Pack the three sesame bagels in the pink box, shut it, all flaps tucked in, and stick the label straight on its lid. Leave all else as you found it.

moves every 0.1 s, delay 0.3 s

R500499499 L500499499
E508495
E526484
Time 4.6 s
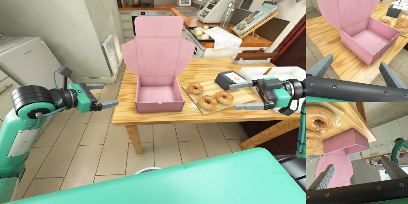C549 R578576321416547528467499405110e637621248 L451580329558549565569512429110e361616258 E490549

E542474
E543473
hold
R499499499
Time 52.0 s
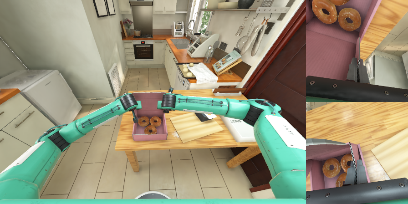C542 R519634376502579561600505491002e607581318 L466634375496579562401506486002e388613304 E500542

R499522481518498500500 L502523482518501503500
R498522483517498499500e497524492 L501523484517501503500
R498518486514498499500e495518495 L501519488514501503500
R497512490509498500500 L502513491509501503500
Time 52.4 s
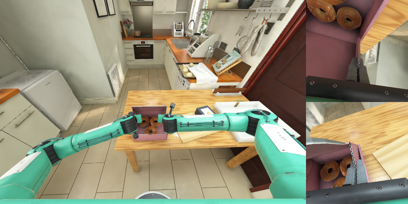C542 R520644367501555583600507495002e610595312 L466644366496555583401508489002e381622291 E500542

R497505494504498500500 L502507495504500502500
L502503498501500502500
R497500497
hold
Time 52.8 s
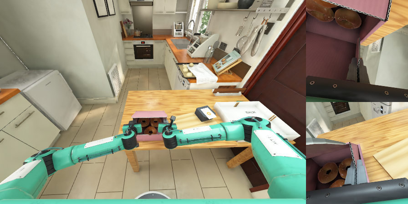C542 R520650364500542591600508496002e609600311 L466649362496542590401508491002e380626285 E500542

R497499497500499499528 L502500499500500502528
hold
hold
hold
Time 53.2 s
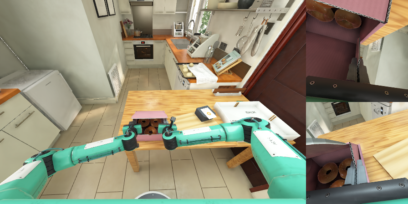C542 R520650364500542591600507496006e609601310 L466649362496542591401508491003e379627285 E500542

R501499499 L500499498
R501496493 L500497493
R501493485499499500500 L500493485
R505488476498499500500 L499488476500504501500e491494496
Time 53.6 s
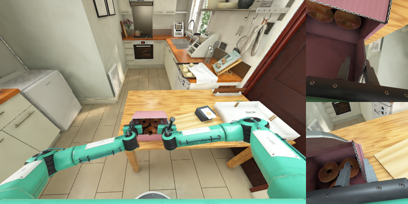C542 R519650363500542591600507497030e608601310 L466650362495542591401507491030e380627285 E500542

R511484471497498499500 L498485472500508502500e480488493
R519483476493496497500 L494487477501517505500e466476489
R526484485489493495500 L491490484502525507500e455463484
R528483495486492495500 L489491490503530508500
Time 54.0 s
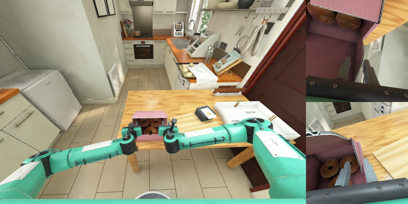C542 R521646354498545590600506499030e612600308 L466645354499542591400505497030e376625283 E500542

R526480501485491495490 L491490493505532509500
R522478507485490495500e528454488 L492490495507532508500
R518476512485490495470 L492488495509532507500
R514475516485490496500 L492486497511532506500
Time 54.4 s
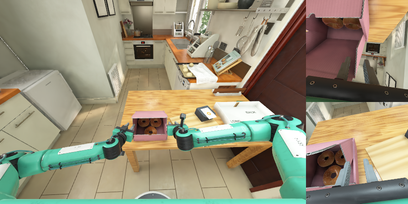C542 R531639351493558581600501508030e623590304 L462642349526540588405495531030e361613277 E500542

R511475518485489496500 L493486497513531506504
R508476519485489497500 L494485498514530505500
R506477518486489498500 L495485499515530503500
R504481515489491498500 L496485500517529502500
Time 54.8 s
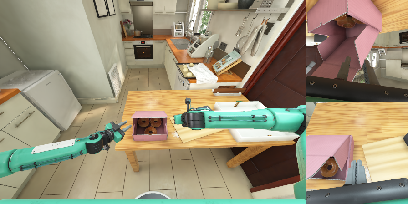C542 R538630356486575565597497524000e633572300 L460637348560532573429479567032e348595268 E500542

R502487509493494499500 L495486500518527501500
R500494504496497499500 L495484500519527499500e511530495
R501498501 L496482500520527497500e514525507
R501499499500500500500 L497482501521526495500e516524514
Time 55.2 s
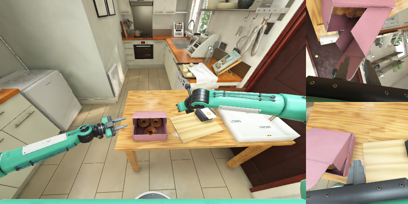C542 R540621364481585548593499538000e635561299 L458631347585521549463458583034e345596259 E500542

L498483500520524493500
L498486499516519494500
R500499499 L499490499512513496500
L500494499506507497500
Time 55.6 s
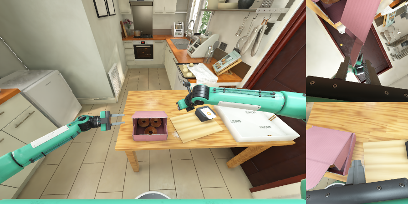C542 R540620364480587546592500539000e634559299 L455624348598507518491435575034e350607260 E500542

hold
hold
hold
L505500498501500500500
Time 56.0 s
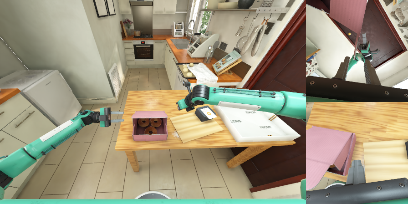C542 R540620364480586546592500539000e634559299 L455621348600500502499425566034e355612265 E500542

L511501497
L518502497501500501500
L523502497502500501500
L526501498
L524499499
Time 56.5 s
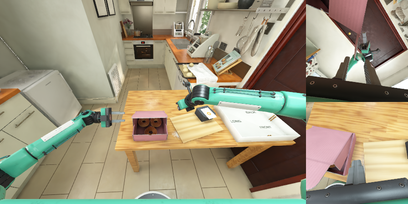C542 R540620364480586546592500539000e634559299 L457621348600499502499424565034e356613266 E500542

L518499499
L512499499
L506499499
hold
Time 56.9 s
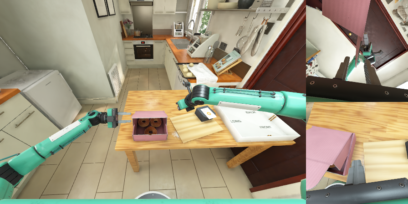C542 R540620364480586546592500539000e634559299 L467622347600500501499423564034e360616270 E500542

hold
L500499499500500500466
hold
hold
hold
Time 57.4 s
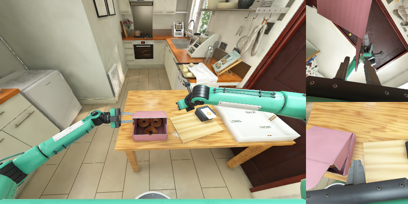C542 R540620364480586546592500539000e634559299 L469622347600500502499423564034e361617271 E500542

hold
hold
L501502497504500500500
L501505495510500500500
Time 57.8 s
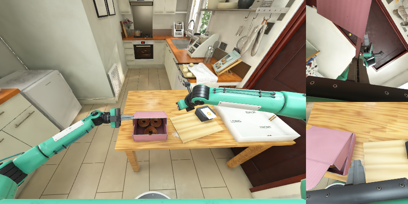C542 R540620364480586546592500539000e634559299 L469622347600500502499423564002e361617271 E500542

L501509493517500500500
L501512491523500501500
L501514491527500501500
L501515492528500501500
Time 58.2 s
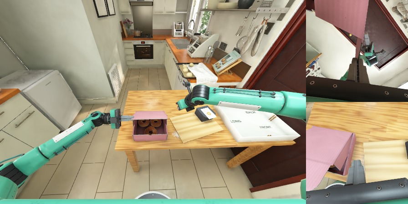C542 R540620364480586546592500539000e634559299 L470623346600500502499417556002e361618270 E500542

L500515494529500501500
L500515495529500501500
L501515496528500501500
L501515497528500501500
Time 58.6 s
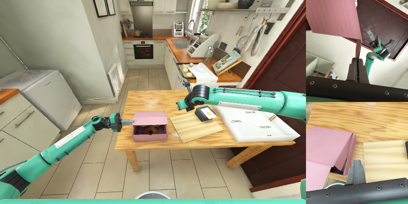C542 R540620364480586546592500539000e634559299 L470630343600500502499401516002e364625264 E500542

L501515498528500501500
L501515499528500501500
L501514501528500501500
L501514502529500501500
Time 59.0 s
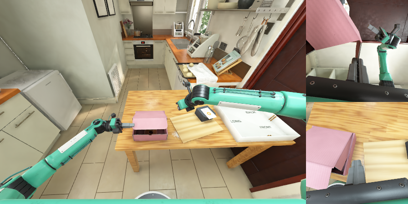C542 R540620364480586546592500539000e634559299 L470637342600500502500403477002e369631260 E500542

L501513503529500501500
R499500499 L501513503528500501500
R493500498 L500512504527500502500
R485501498499500500500e487497513 L500511505527500501500
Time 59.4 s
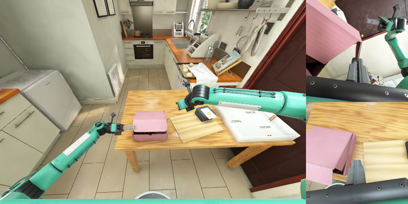C542 R540620364480586546592500539000e634559299 L470643344600499502501420440002e374637258 E500542

R473504497498500499500 L500511505525501501500
R463507496498500499500 L500511504523500501500
R459512495498500499500 L500511503521500501500
R459514495497500499500 L500510503520500501500
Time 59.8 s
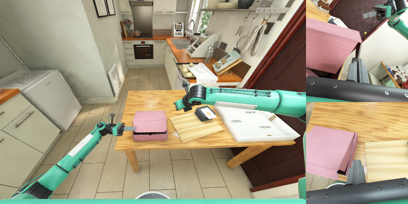C542 R534622364481587545592500539000e629559304 L469649346600499502501448415002e380642259 E500542

R460517495497500498500e463506527 L501510502519500501500
R461519494498499499500 L501511501517500501500
R464522494498500499500 L501512499514500501500
R467525494498500499500 L501512498512500501500
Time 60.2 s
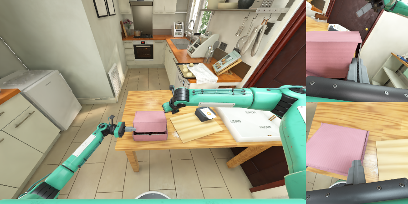C542 R516628362482589541592500539000e614562316 L469653348600499502502475403002e385644259 E500542

R470528495498500499500 L501513497510500501500
R475530495498500499500e472517511 L500514497508499501500
R484526496498500499500e480513507 L500511497506499501500
R492518497e490510503 L501507497
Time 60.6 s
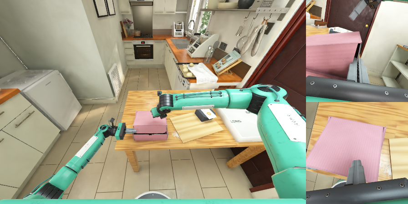C542 R502638361484591538592500539000e600568323 L470659347600499501501491400002e388646258 E500542

R498509498
L501501498
R501499499
hold
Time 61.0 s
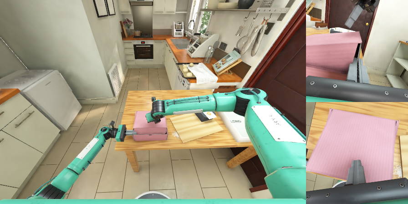C542 R497647360485592536592500539000e594573325 L470663346600499502502495400002e389647257 E500542

hold
hold
R501499500
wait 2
R501499499
hold
